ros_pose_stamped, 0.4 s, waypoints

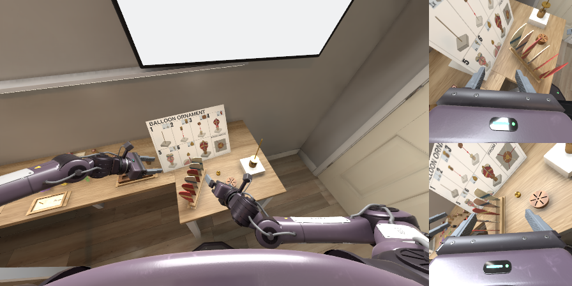R 400 -36 158, 74 30 -61, -13 -82 -56, 110. L 491 248 177, 41 -59 -69, -82 -57 0, 68. Base. Camera 132 -2 738, 65 -3 -76, -5 -100 0
right_pose: {position: {x: 0.4001, y: -0.0365, z: 0.1585}, orientation: {x: -0.879, y: 0.179, z: -0.369, w: 0.244}}
right_gripper: {position: 0.1100}
left_pose: {position: {x: 0.4905, y: 0.2478, z: 0.1772}, orientation: {x: 0.815, y: -0.424, z: 0.349, w: 0.183}}
left_gripper: {position: 0.0682}
base: {forward: 0.0000, left: 0.0000, turn_left: 0.000}

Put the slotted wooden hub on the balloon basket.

right_pose: {position: {x: 0.4035, y: -0.0881, z: 0.1577}, orientation: {x: -0.878, y: -0.017, z: -0.456, w: 0.145}}
left_pose: {position: {x: 0.4904, y: 0.2479, z: 0.1770}, orientation: {x: 0.818, y: -0.422, z: 0.347, w: 0.179}}
base: {forward: 0.0001, left: 0.0002, turn_left: 0.000}
